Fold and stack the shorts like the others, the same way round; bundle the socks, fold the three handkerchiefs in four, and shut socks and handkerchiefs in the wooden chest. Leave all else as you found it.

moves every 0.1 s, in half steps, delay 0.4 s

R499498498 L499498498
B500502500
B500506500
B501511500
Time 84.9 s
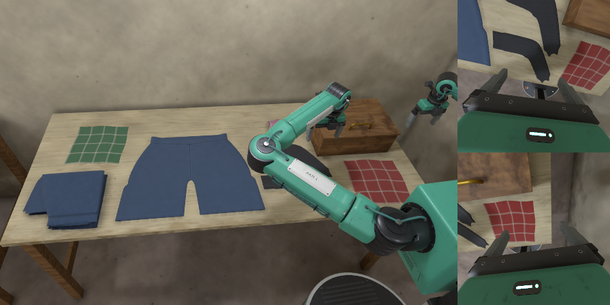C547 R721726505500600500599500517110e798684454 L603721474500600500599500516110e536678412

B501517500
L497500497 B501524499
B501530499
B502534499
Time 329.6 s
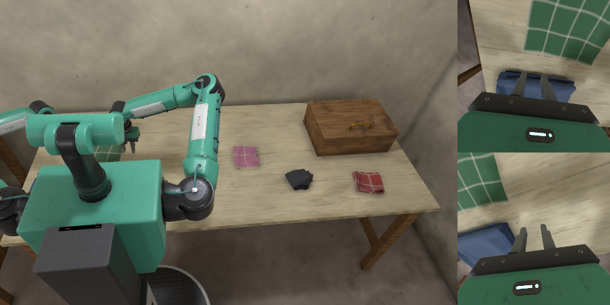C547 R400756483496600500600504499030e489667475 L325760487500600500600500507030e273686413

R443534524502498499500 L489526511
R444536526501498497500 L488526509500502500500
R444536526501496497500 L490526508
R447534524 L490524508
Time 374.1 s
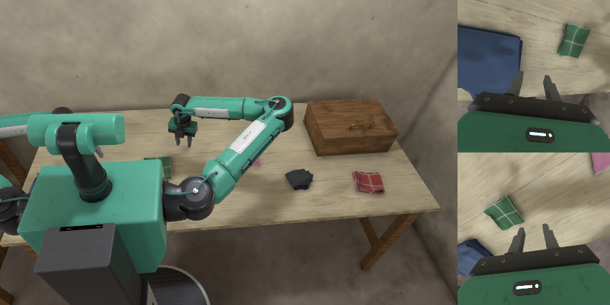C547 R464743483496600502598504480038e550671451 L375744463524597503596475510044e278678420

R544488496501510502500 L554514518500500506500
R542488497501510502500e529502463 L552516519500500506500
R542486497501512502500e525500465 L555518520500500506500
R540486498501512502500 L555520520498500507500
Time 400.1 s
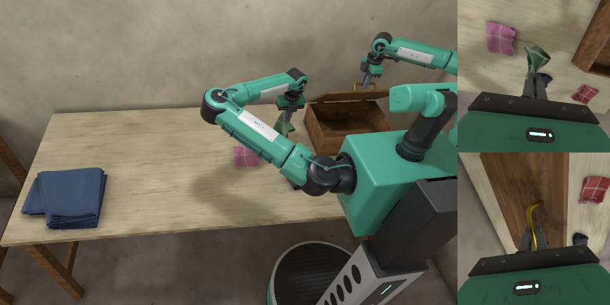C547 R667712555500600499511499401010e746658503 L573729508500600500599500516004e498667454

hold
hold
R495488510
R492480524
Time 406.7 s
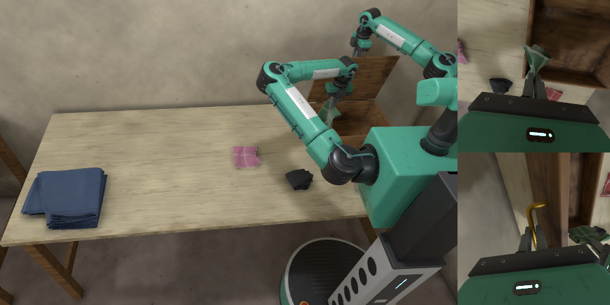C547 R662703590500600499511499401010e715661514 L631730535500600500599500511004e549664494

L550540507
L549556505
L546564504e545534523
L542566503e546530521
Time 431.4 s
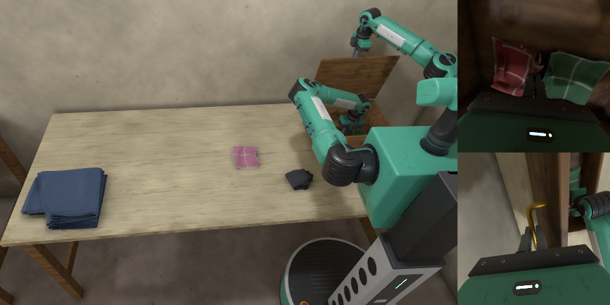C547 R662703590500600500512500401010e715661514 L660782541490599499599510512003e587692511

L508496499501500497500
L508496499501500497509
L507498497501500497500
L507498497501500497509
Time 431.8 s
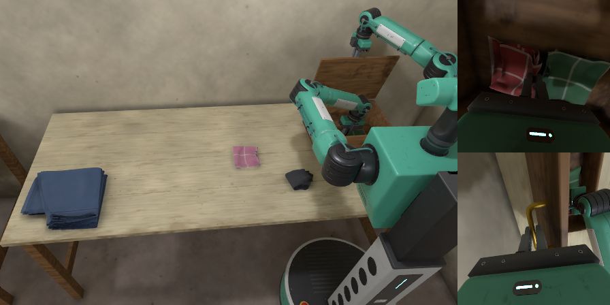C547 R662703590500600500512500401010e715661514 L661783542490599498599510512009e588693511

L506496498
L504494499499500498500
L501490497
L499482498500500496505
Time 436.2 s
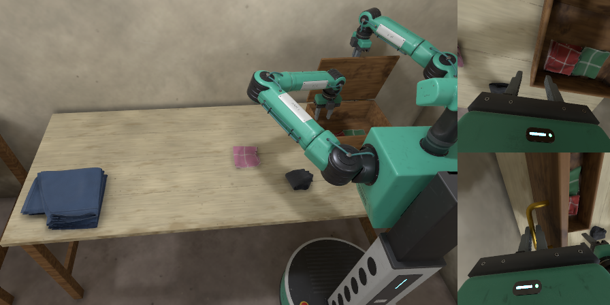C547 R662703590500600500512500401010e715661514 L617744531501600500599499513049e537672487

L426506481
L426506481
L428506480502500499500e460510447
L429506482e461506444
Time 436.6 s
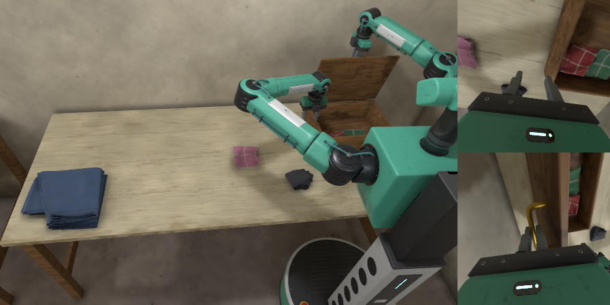C547 R662703590500600500512500401010e715661514 L601745528502600500599498514049e525674476

L429506482
L431506481500498500500
L432506483
L433506483
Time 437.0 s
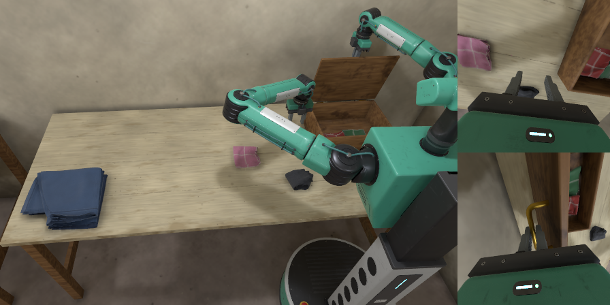C547 R662703590500600500512500401010e715661514 L587746524503600501599497513049e517676467

L435508482500500500500
L435510482
L435512482500498500500
L433514483499498498500
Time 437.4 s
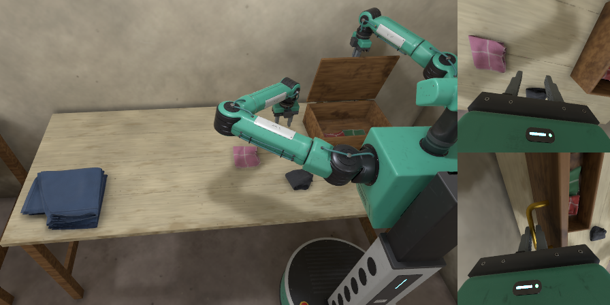C547 R662703590500600500511500401010e715661514 L572748521503600501599497514049e510679454

L433516483
L435518482e488508457
L435520482502500499500e492504462
L437522481
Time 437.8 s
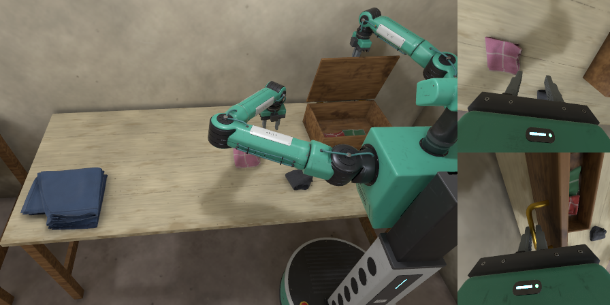C547 R662703590500600500511500401010e715661514 L556752517505600500599495515049e504683439

L442522482500498500500
L446524482500498500500
L449526485
L455526487502500499500
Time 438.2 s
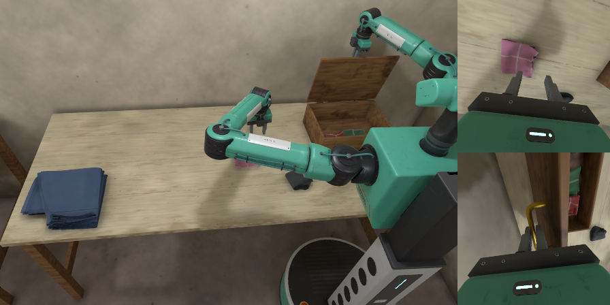C547 R662703590500600500511500401010e715661514 L543756514506600501599494515049e502685431

L461528487
L467530487500500500500
L470530488
L472534489
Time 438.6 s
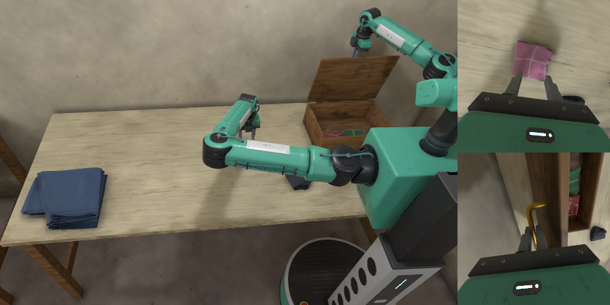C547 R662703590500600500511500401010e715661514 L531762511506600501599494516049e501688424

L477536491
L480538493
L486530492
hold
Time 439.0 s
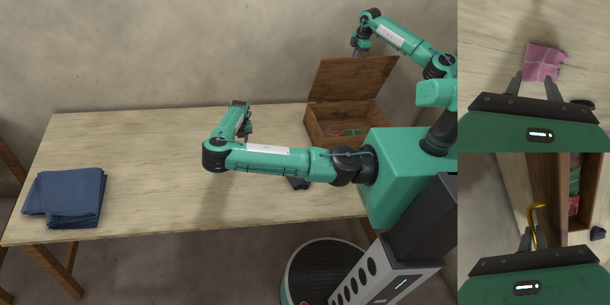C547 R662703590500600500511500401010e715661514 L524769508507600501599493516049e500689421

L501500497
hold
hold
hold
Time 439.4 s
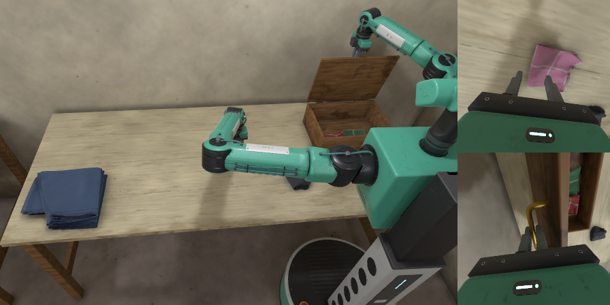C547 R662703590500600500511499401010e715661514 L520777507507600501599493516049e500690421

hold
L504496499
hold
L504496499
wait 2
L505512502
L510528505500504500500
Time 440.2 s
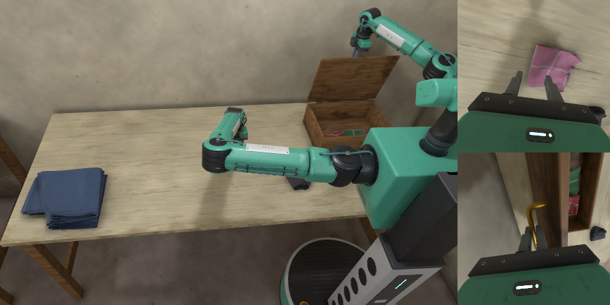C547 R662703590500600500511500401010e715661514 L520777507507600501599493516049e500690421

L510532505
L510530503500504500500
L507526502500504500500
L504522500502504499500
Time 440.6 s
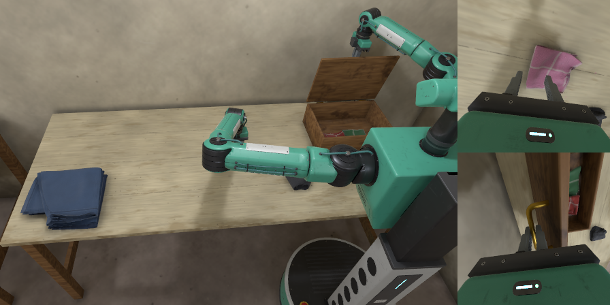C547 R662703590500600500511500401010e715661514 L521780508507600501599493515049e500690423

L504520499502504499500
L503518497500502500500e502496521
L501514497
L502512499
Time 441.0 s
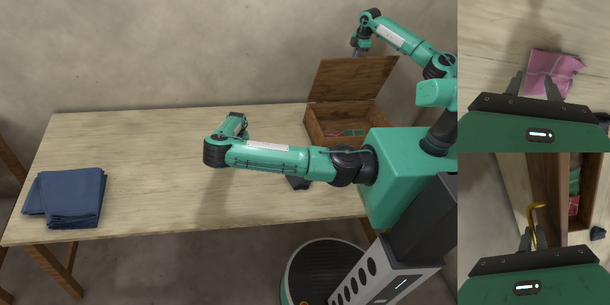C547 R662703590500600499511499401010e715661514 L522785509507600501599493512049e501691426

L501512497
L501508497
hold
L501502497
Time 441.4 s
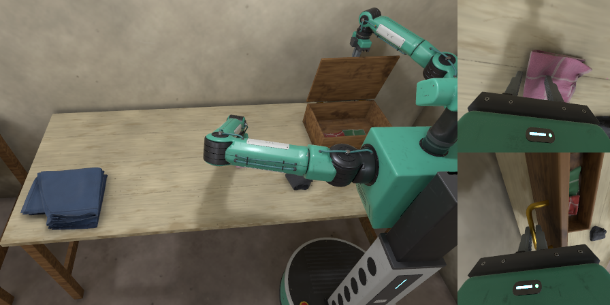C547 R662703590500600500511500401010e715661514 L522790509507600501599493511049e501691428

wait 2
L507502497500500500494
L512502498500500500487
L515502499
L517500500501500497492
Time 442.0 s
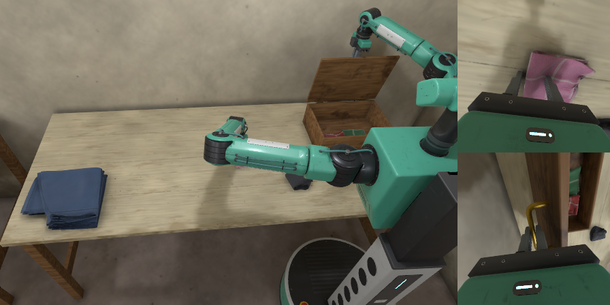C547 R662703590500600500511500401010e715661514 L522791509507600501599493511049e501691429

L517500500
L513500499499500498492
L510500498
L507500497500500500493
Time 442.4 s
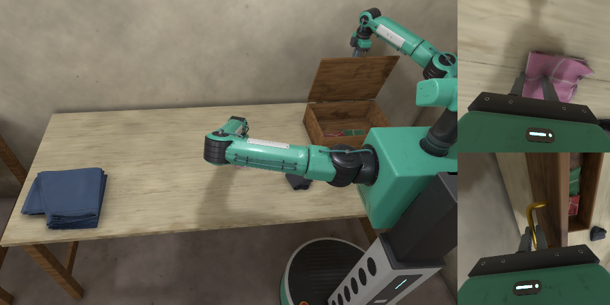C547 R662703590500600500511500401010e715661514 L524791509506600501599494511029e501691430

L507500497
L507500497500500500495
L506500498
L504502499500500500497
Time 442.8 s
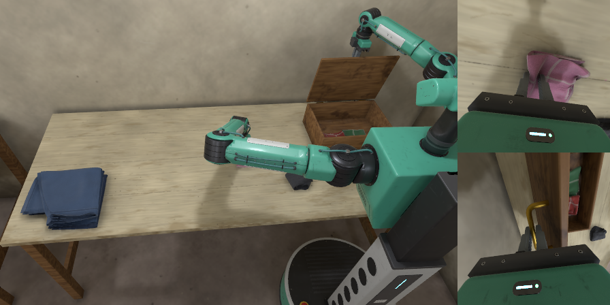C547 R662703590500600500511500401010e715661514 L526791510507600500599493511014e502691431

hold
L503502497
hold
hold
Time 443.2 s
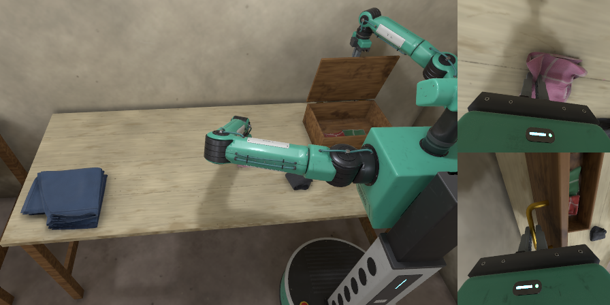C547 R662703590500600500511500401010e715661514 L527791510507600500599493511004e502691431

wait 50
L503494497
L506484498
L508476499
L508474499
L510472498
L513470499
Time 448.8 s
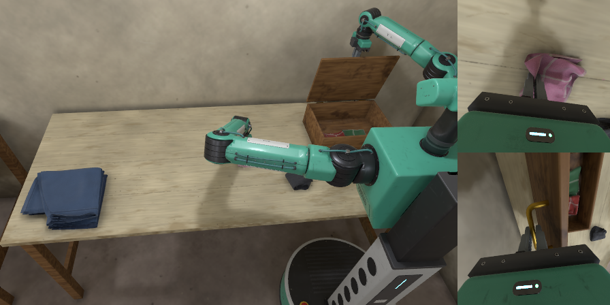C547 R662703590500600500511500401010e715661514 L527790509507600500599493511003e502691431

L515468499501500502500
L517468500
L523466500499500503500
L526462501500500504500
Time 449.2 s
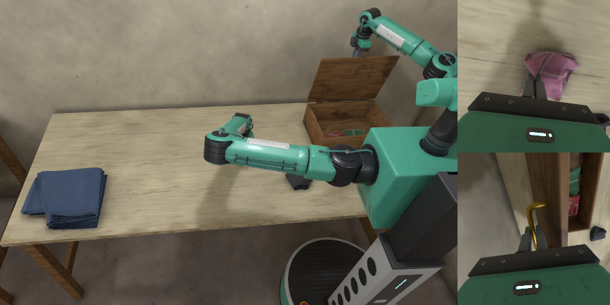C547 R662703590500600500511499401010e715661514 L529786510507600500599493511003e501690429

L528460500
L526462501499500503500
L526462501499500503500
L524462501500500504500
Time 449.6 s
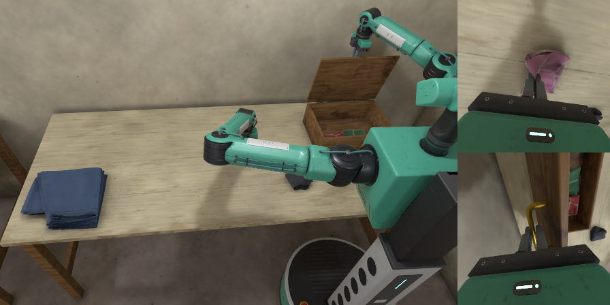C547 R662703590500600500511500401010e715661514 L533778510505600500599495511003e501689429

L523460500
L523460500501500502500
L525458499501500502500
L526456501500500504500e505484519
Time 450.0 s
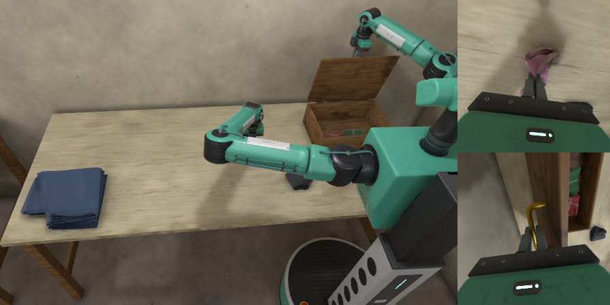C547 R662703590500600500511500401010e715661514 L538770511503600500599497511003e501688430

L529452502
L532446505
L534440506502498499500
L536438505
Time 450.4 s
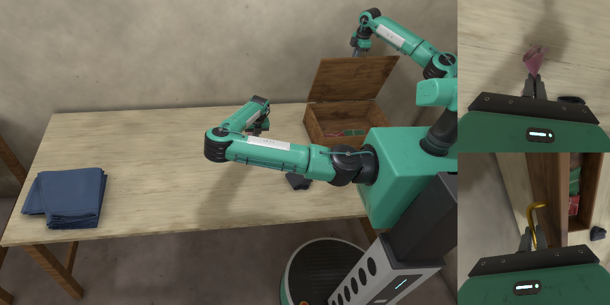C547 R662703590500600500511500401010e715661514 L543763511501600500599499511003e502687430

L539436507
L541438508
L543446507
L543454507502498499500e513472534
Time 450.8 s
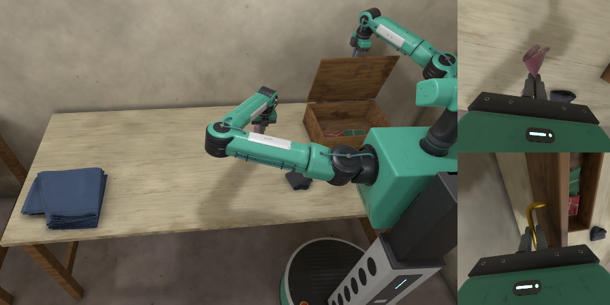C547 R662703590500600500511500401010e715661514 L549752513500600501599500511003e502684433

L546462508e514474535
L549464509503500501500
L553468510
L556470511502500499500
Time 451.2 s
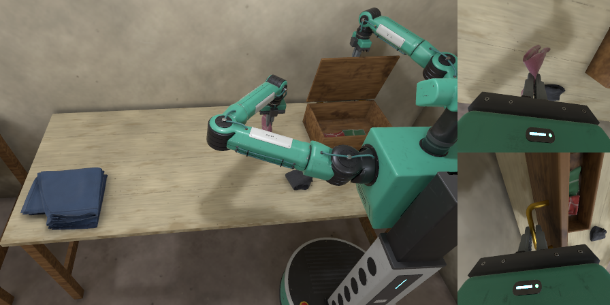C547 R662703590500600500511500401010e715661514 L559738515500600501599500512003e505679440

L557472510502500499500
L559476509
L564478510503500501500
L566482511e530474551
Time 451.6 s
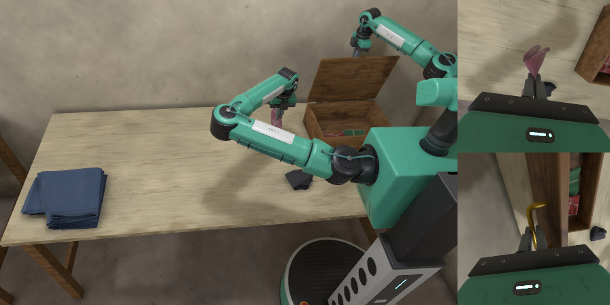C547 R662703590500600500511500401010e715661514 L568732517499600502599500512003e507675446

L569486512502500499500e535474553
L564490512502500499500
L541494506
L515496501
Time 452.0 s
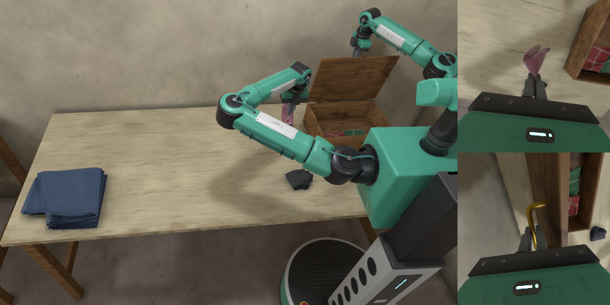C547 R662703590500600500511500401010e715661514 L580727520499600504599500513003e512671456

hold
hold
hold
hold
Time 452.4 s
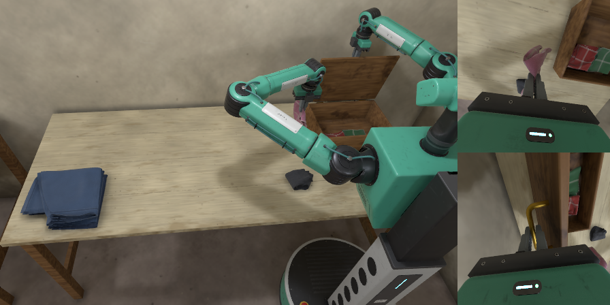C547 R662703590500600500511499401010e715661514 L592725523499600505599500513003e518667465

hold
L500498496
hold
hold
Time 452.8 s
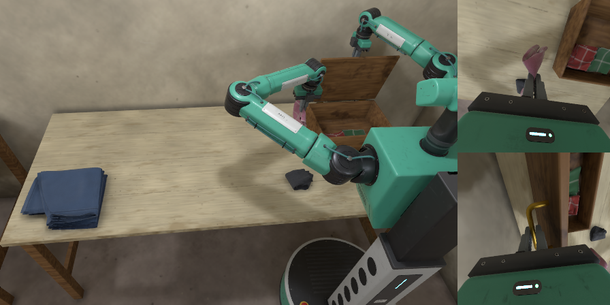C547 R662703590500600500511500401010e715661514 L592725523499600505599500513003e519667465

L501498497
hold
hold
hold
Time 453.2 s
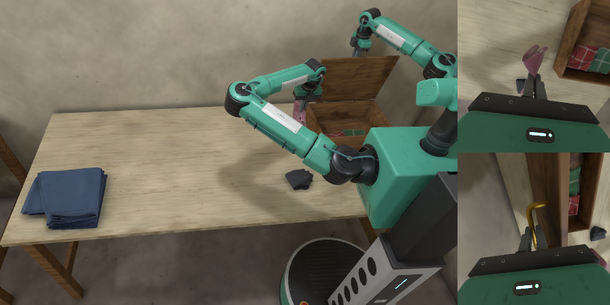C547 R662703590500600500511500401010e715661514 L592725523499600505599500513003e518667465

hold
L534498504
L567498513503500501500
L582498518
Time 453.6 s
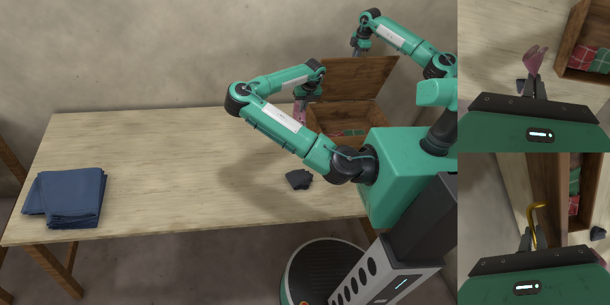C547 R662703590500600500511500401010e715661514 L592725523499600505599500513003e518667465

L579498517e554484558
L577498516502500499500e555484554
L575498516e557490553
L573498517502500499500e555494549
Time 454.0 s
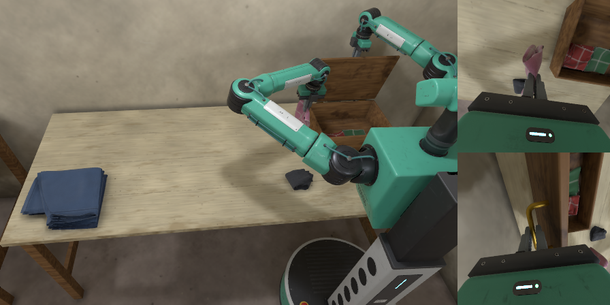C547 R662703590500600500512500401010e715661514 L599725524499600505599500513003e523666471

L571498518504500499500e558494546
L568500517e560496544
L568500517e561500543
L567500517e560500539
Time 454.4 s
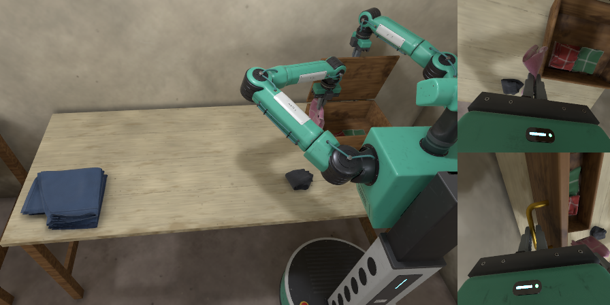C547 R662703590500600500512499401010e715661514 L617725530499600506599500513003e538662485

L565500518503500501500
L565502518
L567504517504500499500
L567510519
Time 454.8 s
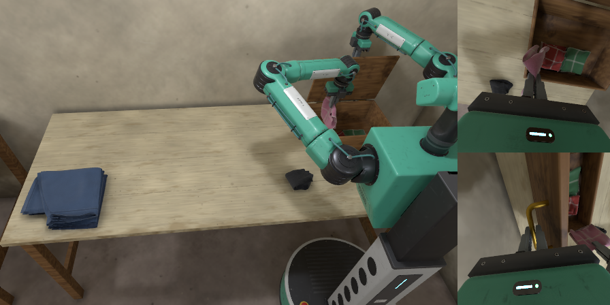C547 R662703590500600500511500401010e715661514 L630726533499600507599500513003e547661492

L565514520504500500500
L562518521
L558520523
L550524524502500499500e557512519
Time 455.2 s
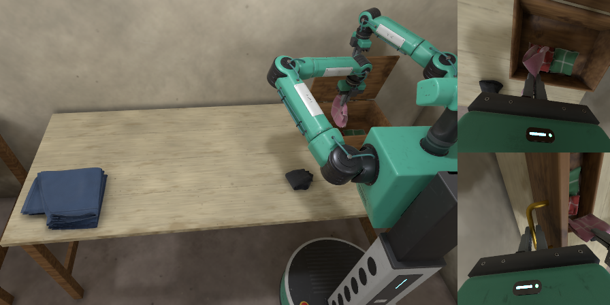C547 R662703590500600500512500401010e715661514 L646727539499600509599500513003e563661501

L543524524504500499500e549514516
L536526527
L529532532503500501500
L524536536503500501500
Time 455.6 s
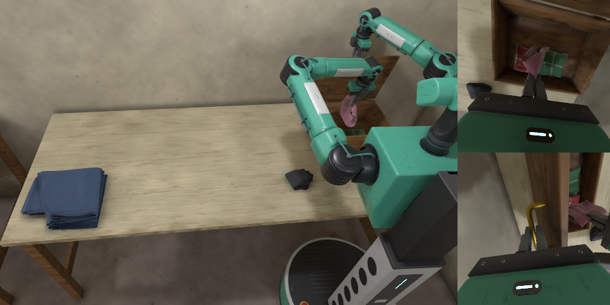C547 R662703590500600500512499401010e715661514 L659732544498599510599501513003e576664505

L521538539
L516538537504500499500
L512536532
L507532525
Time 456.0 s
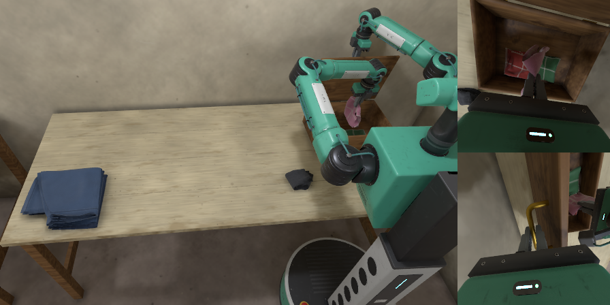C547 R662703590500600500512499401010e715661514 L665737550498599512599501513003e583667508

L506528521
L505526518
L503524514
L502524510
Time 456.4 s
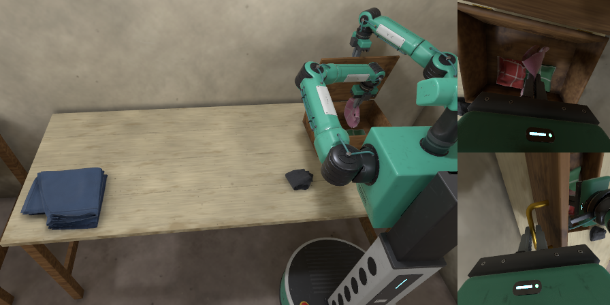C547 R662703590500600499512499401010e715661514 L669747560498599513599500513003e591675510

L500524506
L497524503
L496526500
L491524499
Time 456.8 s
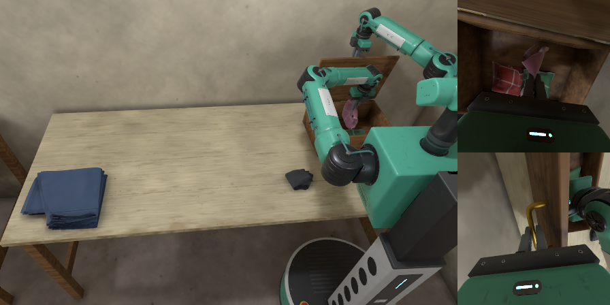C547 R662703590500600499512499401010e715661514 L670752564498599514599500513003e593678511

L489522498
L489518498
L490516495
L488512496501500497500
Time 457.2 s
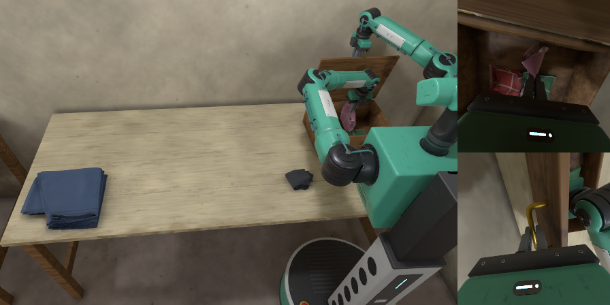C547 R662703590500600499512499401010e715661514 L670758565498599514599500513003e594682511

L483512496
L481512496
L481512496
L479514495499500498500
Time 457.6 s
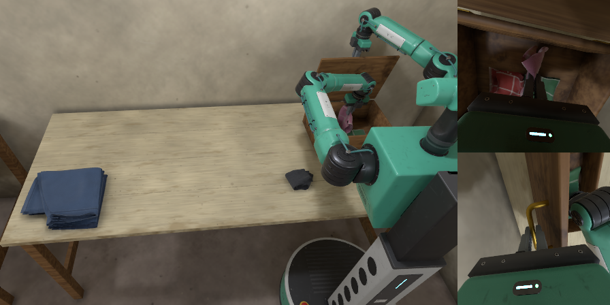C547 R662703590500600499512499401010e715661514 L667763565498599514599500513003e592684511

L474516495
L470518494
L470520494502500499500
L470520494501500497500
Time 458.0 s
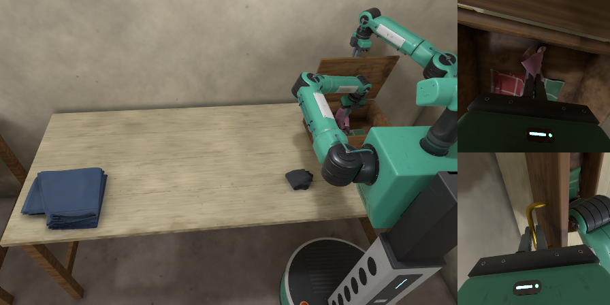C547 R662703590500600500512499401010e715661514 L663767565500599514599498513003e587686511

L472520494
L472520494
L473520495
L473520495
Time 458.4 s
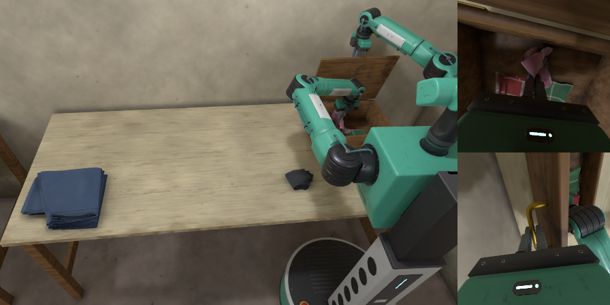C547 R662703590500600500512499401010e715661514 L657771564501599514599497513003e580688510

L474522493
L474522495
L477520496
L488512496
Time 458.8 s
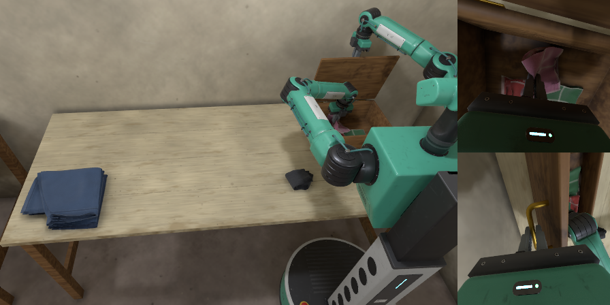C547 R662703590500600500512499401010e715661514 L651775563502599514599496513003e577690509

Le502500499
Re489508500
hold
hold
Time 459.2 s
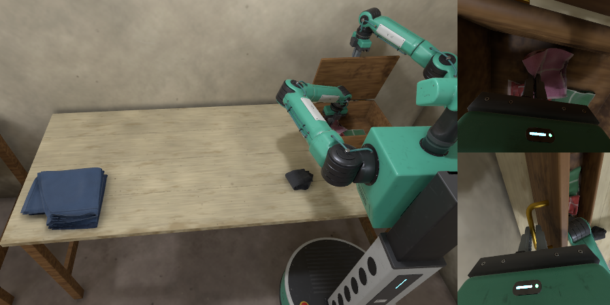C547 R662703590500600499512499401010e715661514 L646781562502599514599496513003e573692508

hold
hold
L499502496
L497506497501500502500
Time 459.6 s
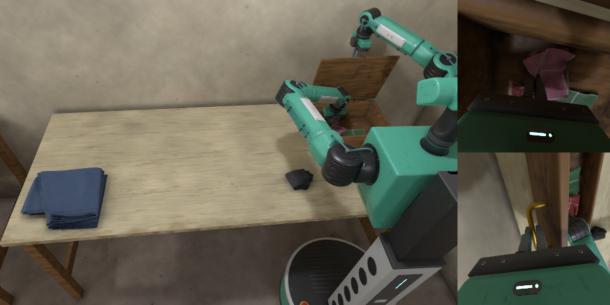C547 R662703590500600500512500401010e716661514 L645781562502599514599497513003e572692508

L495506498
L495504498499500503506
L494502496500500504500
L494498496500500504510
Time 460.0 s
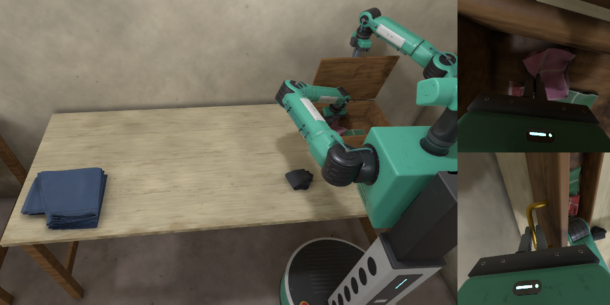C547 R662703590500600500512500401010e715661514 L645782562501599514599497513003e572693508

L492496497
L490496497501500504508
L492498495500500504500
L494496496500500504509
